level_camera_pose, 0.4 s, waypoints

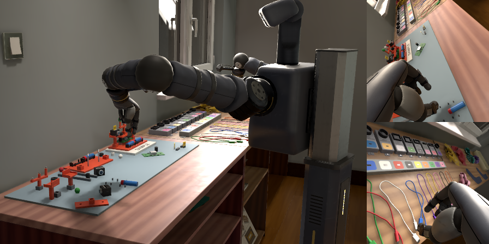R 243 340 2162, 8 100 4, -27 -1 96, 13, tips 15 27 124, 15 66 126, 7 44 74, -10 40 66, -22 39 60. L -170 350 1461, 1 100 0, -26 0 -97, 13, tips 15 -27 124, 15 -66 125, 6 -43 75, -10 -40 67, -22 -39 60. Base. Camera 551, 0 21 98, 100 -2 0
R561585790508600504473499596013t500500500i500500500m500500500r500500500l500500500 L458588615501600500474500403013t500500500i500500500m500500500r500500500l500500500 B500500500

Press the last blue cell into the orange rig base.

R561585790508600504473499596011 L452592601499600499484499401013
